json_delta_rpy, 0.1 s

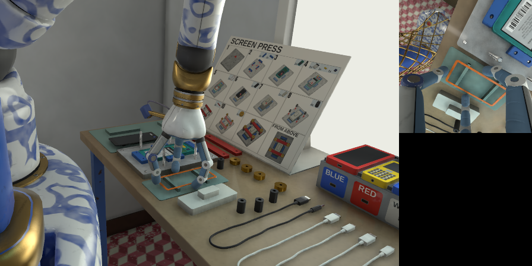R 184 -310 21, -3 12 -99, 26 -96 -12, 73, tips 0 -45 147, 38 23 147, -39 22 147. Base. Camera -441 -117 359, 88 -33 -35, -33 -94 6

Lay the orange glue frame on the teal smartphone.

{"arm": {"position": {"x": -0.3, "y": 0.1, "z": -0.3}}}
